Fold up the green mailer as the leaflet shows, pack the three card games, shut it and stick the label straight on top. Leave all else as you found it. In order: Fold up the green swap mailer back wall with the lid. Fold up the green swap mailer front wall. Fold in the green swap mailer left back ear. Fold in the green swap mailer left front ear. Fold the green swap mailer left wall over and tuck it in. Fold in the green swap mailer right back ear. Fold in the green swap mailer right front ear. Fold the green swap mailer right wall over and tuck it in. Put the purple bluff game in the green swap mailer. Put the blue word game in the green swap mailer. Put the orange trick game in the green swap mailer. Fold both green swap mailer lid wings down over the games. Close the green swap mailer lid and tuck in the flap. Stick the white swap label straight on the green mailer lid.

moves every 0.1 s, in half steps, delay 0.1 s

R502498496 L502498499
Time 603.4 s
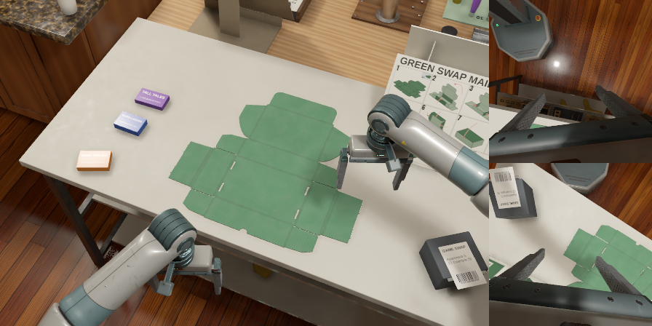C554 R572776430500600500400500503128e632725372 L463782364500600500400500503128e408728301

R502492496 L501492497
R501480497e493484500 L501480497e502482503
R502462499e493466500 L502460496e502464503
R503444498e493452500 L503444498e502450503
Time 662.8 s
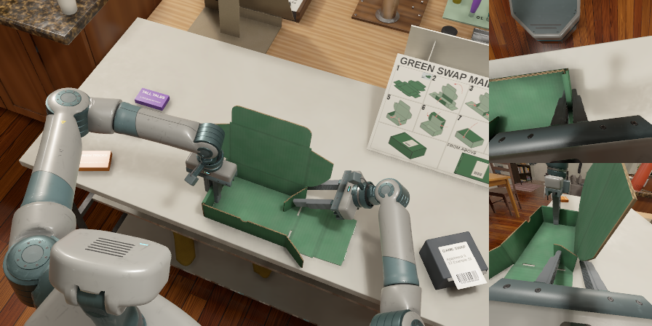C554 R534808443420550533538500592047e578783338 L473820447500600500408500539009e390736455

R575454403498500492485
R548470377496500489500
R520482361496500489489
R496492354494498490500
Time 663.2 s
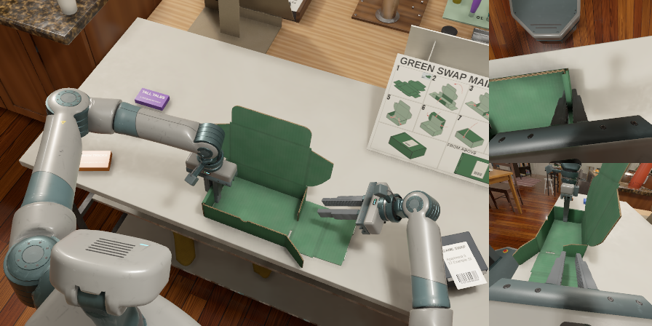C554 R546800425423555533539499592014e589779323 L473820447499600500408499539009e390736455

R484496354494498490486
R470510358494498490500
R456524361494498490500
R441540372496498493500
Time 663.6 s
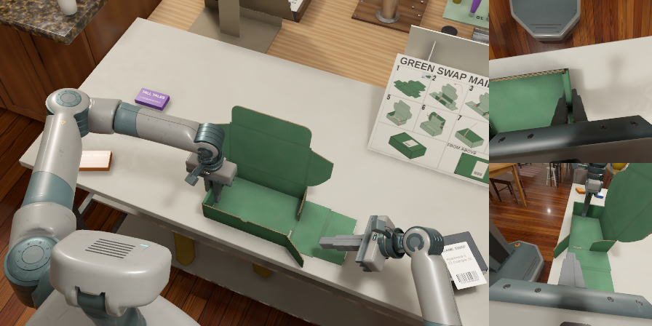C554 R543801399428562531539499592000e596777298 L473820447499600500408499539009e390736455

R428550394498498497500
R411564443
R405570496
R443554541
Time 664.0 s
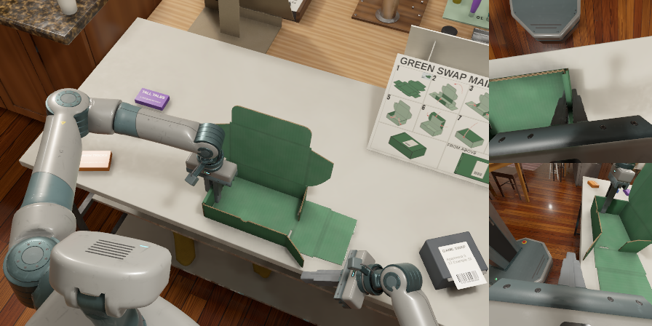C554 R530811383430564530539499592000e596778281 L473820447499600500408499539009e390736455

R495528563
R538508568
R551500567499500498522
R546498566
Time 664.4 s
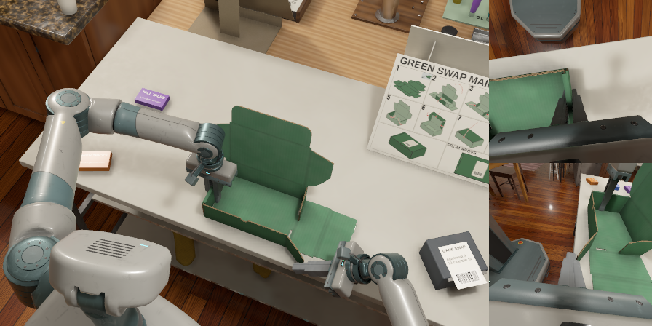C554 R529816394429564529538500592000e592785290 L473820447499600500408499538009e390736455

R531498570500500500540
R503498565500500500530
R476496558500502500516
R447494545
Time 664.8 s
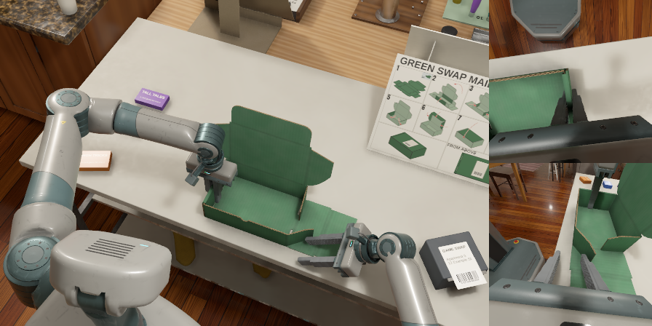C554 R533816406429564528537501593062e591785302 L473820447500600500407500538009e390736455

R430492534
R424490524
R426490520
R434492518
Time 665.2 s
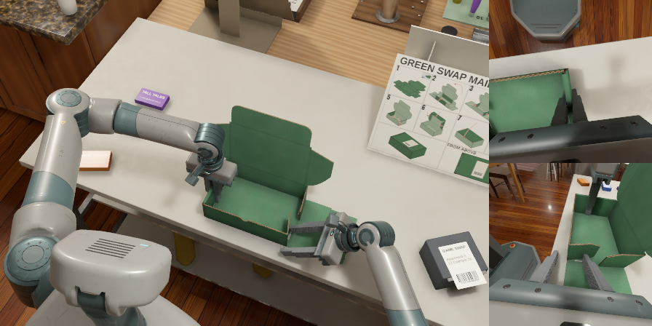C554 R521815412429564529538500592062e588787310 L473820447500600500408500538009e390736455

R445494516502500499460
R464496510500500500460
R484498505500500500464
hold
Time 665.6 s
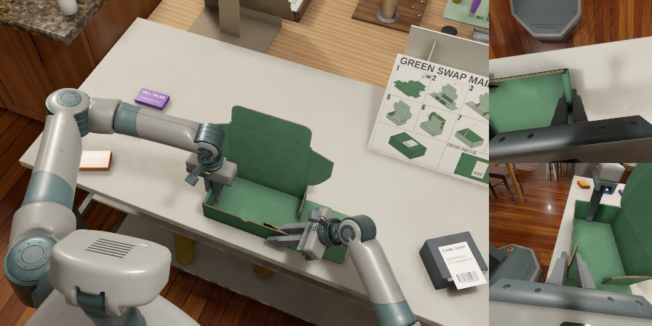C554 R513814415430565529539500592015e584789316 L473820447500600500408500538009e390736455

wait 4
R498498501
hold
hold
hold
R519486493500500500521
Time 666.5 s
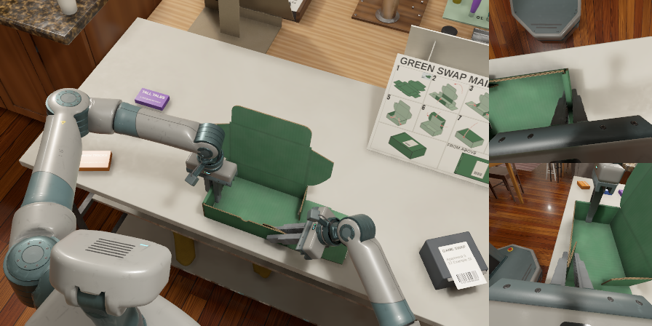C554 R512814415429564529539500592015e584789316 L473820447500600500408500538009e390736455

R543470486500500500533
R570452477
R585444471502498496488
R581460460513490486500
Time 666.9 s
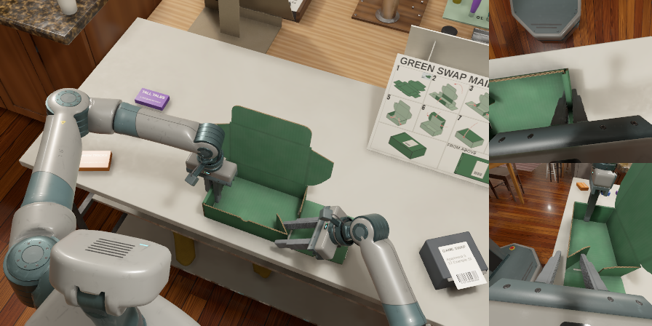C554 R521808412430565530539500592048e588786313 L473820447500600500408500538009e390736455

R566484450528480472485
R547500449540470458500
R537504455549466448493
R531504461551464445500
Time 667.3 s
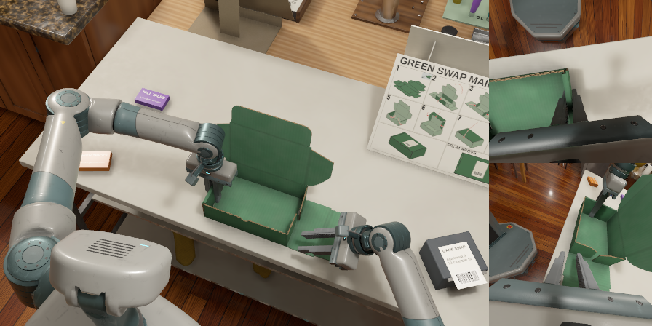C554 R532805405437570533528481594028e594780303 L473820447500600500408500538009e390736455

R530504464553464444493
R533504465553462444500
R533506465553462444494e515474419
R535508468553462444500
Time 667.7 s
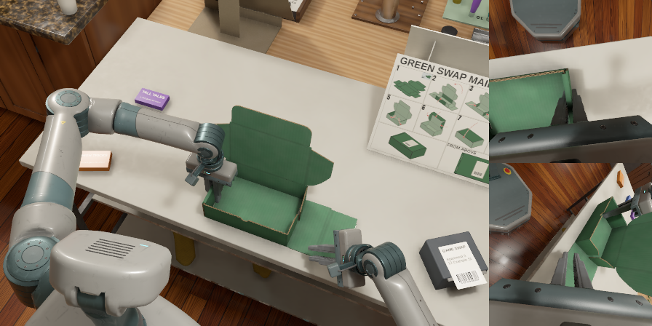C554 R539806397457577547488443582007e598776291 L473820447500600500408500538009e390736455

R534512471553464444493
R536514474553464444500
R535516477553462444500 L496510498499500498500
R537520481553462444500 L496504498499500494500
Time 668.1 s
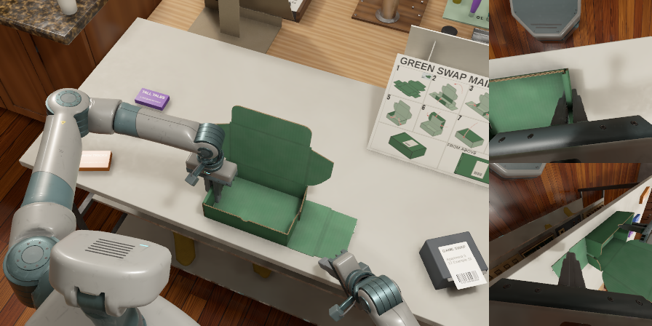C554 R545808393469572562454432557000e599771274 L473820447500600500408500538009e390736455

R538524482554464445500 L496498498496500489500
R550532482546470452500 L496498498494500485500
R558538485536476463500 L497496499493500483500
R538532513522486478500
